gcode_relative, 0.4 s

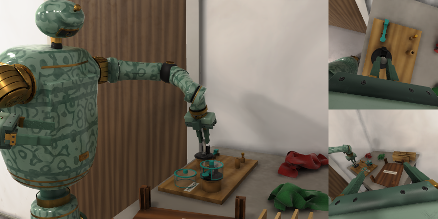R 318 -367 319, 79 57 -20, 58 -81 -4, 110. L 509 299 131, 5 37 -93, 99 -13 0, 16. Base. Camera 891 -1030 544, -37 90 -20, 93 38 -2

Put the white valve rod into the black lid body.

T2 G91 G1 X-0.4 Y0.4 Z-31.8 A0.0 B0.0 C0.0 S10.7
